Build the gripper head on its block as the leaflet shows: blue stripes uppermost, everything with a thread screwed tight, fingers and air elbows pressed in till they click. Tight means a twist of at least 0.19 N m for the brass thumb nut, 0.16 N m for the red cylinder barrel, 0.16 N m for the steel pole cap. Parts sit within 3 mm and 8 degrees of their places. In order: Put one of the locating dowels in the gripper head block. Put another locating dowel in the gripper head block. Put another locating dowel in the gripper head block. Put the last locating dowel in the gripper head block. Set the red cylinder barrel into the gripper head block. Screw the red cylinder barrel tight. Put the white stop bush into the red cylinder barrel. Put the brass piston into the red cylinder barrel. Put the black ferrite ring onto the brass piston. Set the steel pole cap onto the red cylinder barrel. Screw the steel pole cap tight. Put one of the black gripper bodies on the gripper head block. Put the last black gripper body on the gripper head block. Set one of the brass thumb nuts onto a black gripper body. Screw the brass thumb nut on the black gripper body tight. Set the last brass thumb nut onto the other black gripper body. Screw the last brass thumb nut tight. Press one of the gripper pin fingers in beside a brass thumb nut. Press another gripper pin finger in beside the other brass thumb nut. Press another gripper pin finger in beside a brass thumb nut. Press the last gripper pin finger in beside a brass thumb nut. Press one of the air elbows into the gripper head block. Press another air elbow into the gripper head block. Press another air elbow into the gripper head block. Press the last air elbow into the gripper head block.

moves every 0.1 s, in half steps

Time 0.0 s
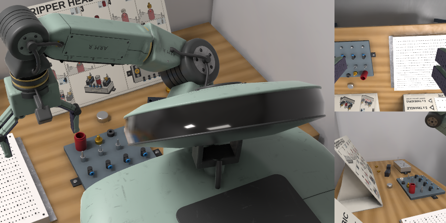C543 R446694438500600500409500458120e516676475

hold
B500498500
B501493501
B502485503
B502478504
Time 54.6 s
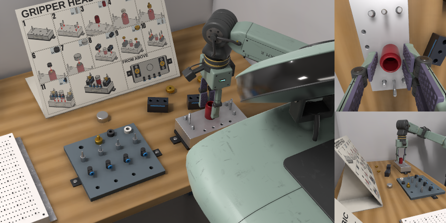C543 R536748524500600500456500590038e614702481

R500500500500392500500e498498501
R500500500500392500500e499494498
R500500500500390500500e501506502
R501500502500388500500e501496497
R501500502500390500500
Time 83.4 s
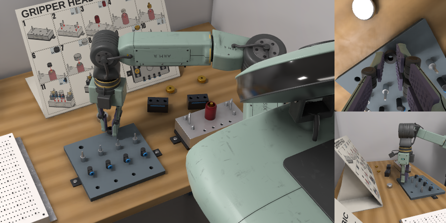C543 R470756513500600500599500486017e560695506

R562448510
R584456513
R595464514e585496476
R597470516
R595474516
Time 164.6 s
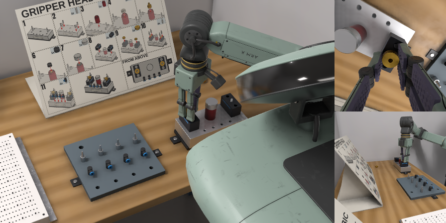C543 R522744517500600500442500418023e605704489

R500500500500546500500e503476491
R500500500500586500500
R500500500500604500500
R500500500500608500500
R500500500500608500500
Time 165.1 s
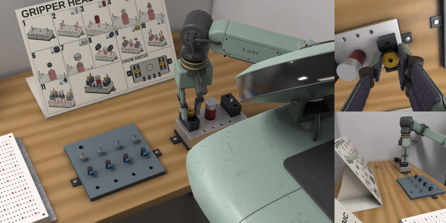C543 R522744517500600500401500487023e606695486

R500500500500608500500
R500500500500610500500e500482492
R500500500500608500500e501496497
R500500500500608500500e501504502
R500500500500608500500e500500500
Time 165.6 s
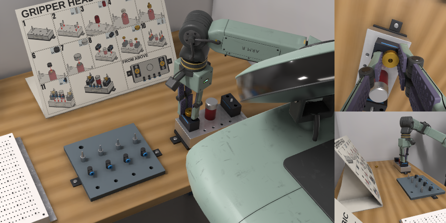C543 R522744517500600500437500577023e606691484

R500500500500610500500e499504503
R500500500500610500500e499496498
R500500500500610500500e500500500
R500500500500610500500e500498500
R500500500500608500500e501504502
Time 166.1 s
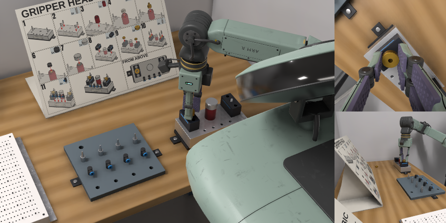C543 R522744517500600500534500594023e605691484

R500500500500608500500e500500500
R500500500500608500500e500502500
R500500500500608500500e501496497
R500500500500610500500e501504502
R500500500500608500500
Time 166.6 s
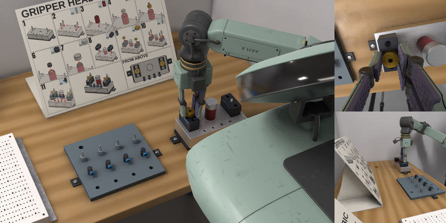C543 R522744517500600500598500521023e605691484

R500500500500608500500e501496497
R500502500500608500500e501506502
R500502500500608500500e502514506
R500502500500610500500
R500502500500612500500e502500499
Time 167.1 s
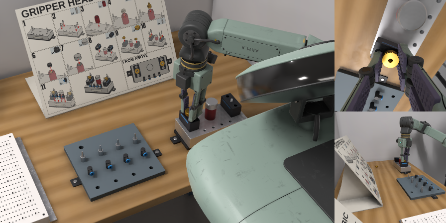C543 R522745517500600500569500428023e605690484

R500502500501608502500
R500502500501608502500e498476488
R500502500500602500500
R500502500500564500500
R500500500500524500500
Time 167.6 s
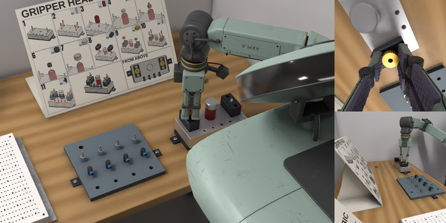C543 R522745517500600500498500400023e605684481

R500500500500504500500
hold
R498500501500500500510
hold
hold
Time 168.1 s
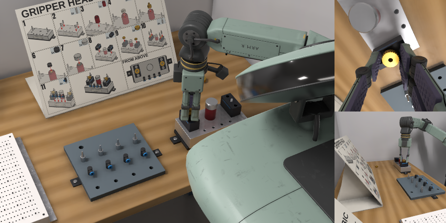C543 R522745517500600500497500400032e605684481

hold
R502500499500492500500
R500500500500456500500
R500500500500416500500
R498502501500396500500e505548522
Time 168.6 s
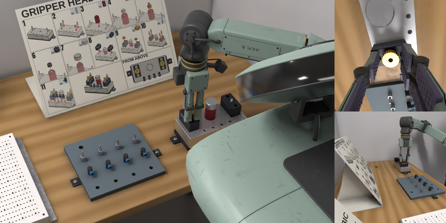C543 R522745517500600500538500408033e605688482

R500502500500394500500
R500500500500394500500
R500500500500394500500
R499500498502394499500
R499500498502396499500e496514508
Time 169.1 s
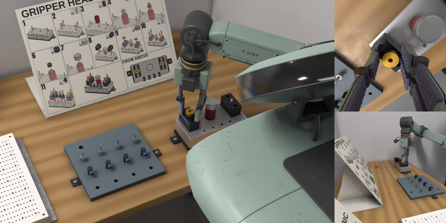C543 R522745517500600500598500482033e606699487

R500500500500394500500e499504503
R500500500500394500500e500500500
R500500500500392500500e500500500
R500500500500392500500e501506502
R500500500500394500500e499494498
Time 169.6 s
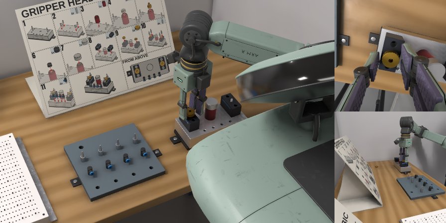C543 R522745517500600500569500572033e606700488

R502500499500396500500
R502498499500392500500e501496497
R500500500500394500500e500500500
R502500499502396499500e501496497
R500500500500394500500e502500499
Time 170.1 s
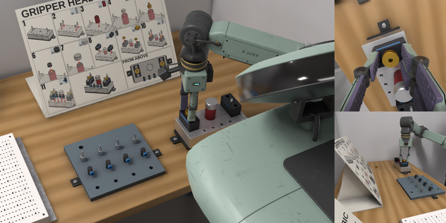C543 R522744517500600500477500597033e606700487

R500500500500394500500e501504502
R500500500500392500500e500500500
R502500499500394500500e500502500
R500500500500394500500e501496497
R501500502500394500500e500500500
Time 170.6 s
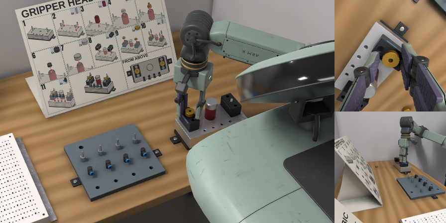C543 R522744517500600500406500533033e606700487

R501500502500402500500e499504503
R500500500500438500500
hold
R500500500500496500500
R500500500500500500467
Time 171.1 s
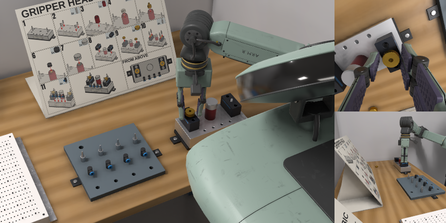C543 R522744517500600500400500496033e606701488

hold
hold
hold
hold
hold
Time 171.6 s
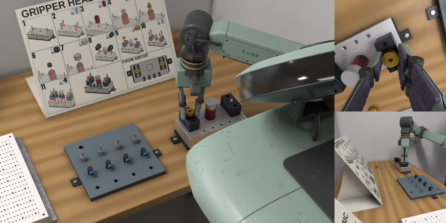C543 R522744517500600500400500496023e606701488

R500500500500506500500
R500500500500544500500e501478491
R500500500500584500500
R500500500500602500500
R500500500500606500500
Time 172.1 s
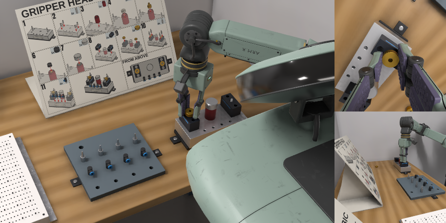C543 R522744517500600500416500555023e606695485

R500500500500606500500
R500500500500606500500e498486494
R500500500500608500500e499496498
R500500500500606500500e499504503
R500500500500604500500e498500501
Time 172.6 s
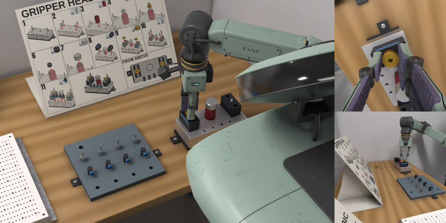C543 R522745517500600500499500600023e606690483

R500500500500606500500e499504503
R500500500498606501500e498498501
R500500500498604501500e499504503
R500500500500606500500e498500501
R498500501500606500500e499502503
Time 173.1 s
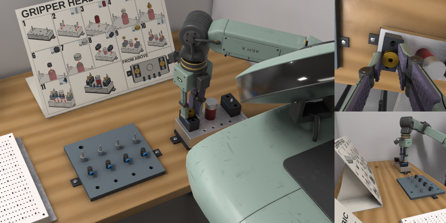C543 R522745517500600500583500555023e606690484

R498500501500604500500e499500503
R500500500500606500500e499506504
R500500500500608500500e500500500
R500500500500604500500e501504502
R501500502500584500500
